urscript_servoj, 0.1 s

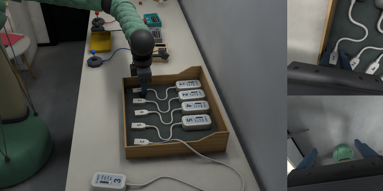R joints 103 22 -88 88 101 -97 67, 809 32 303, 0 0 -100, 0 -100 0, 110. L joints -39 67 46 99 73 -101 85, 454 861 15, -7 0 -100, 100 6 -7, 25. Torso joints 592. Camera 1351 812 716, -77 4 -63, 8 100 -3
servoj([1.7934, 0.3910, -1.5418, 1.5409, 1.7697, -1.6848, 1.1631]) # right
rq_move(0) # right
servoj([-0.6796, 1.1741, 0.8068, 1.7204, 1.2667, -1.7579, 1.4896]) # left
rq_move(197) # left
set_torso([0.592])

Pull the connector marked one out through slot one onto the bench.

servoj([-0.6740, 1.1795, 0.8261, 1.7280, 1.2735, -1.7847, 1.4908]) # left
rq_move(227) # left
